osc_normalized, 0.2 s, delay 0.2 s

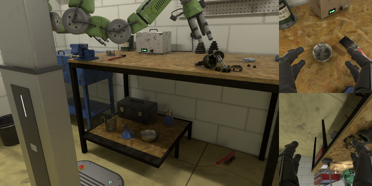R 321 -565 889, 23 -35 -91, 90 42 7, 126, tips 18 -74 147, 18 74 147, -18 74 147, -18 -74 147. L 725 355 819, 56 -43 -71, -60 -80 0, 105, tips 18 61 147, 18 -61 146, -18 -61 146, -18 61 146. Camera -532 -799 942, 79 52 -33, 54 -84 -3

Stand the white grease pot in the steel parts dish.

[0.008, 0.002, -0.002, 0.000, 0.000, 0.000, -1.00, 0.000, 0.000, 0.000, 0.000, 0.000, 0.000, 0.000, 0.000, 0.000, 0.000, 0.000, 0.000, 0.092, -0.050, -0.143, 0.002, -0.009, 0.011, -0.43, 0.000, -0.014, 0.000, 0.000, 0.019, 0.003, 0.000, 0.019, 0.003, 0.000, -0.019, 0.003]
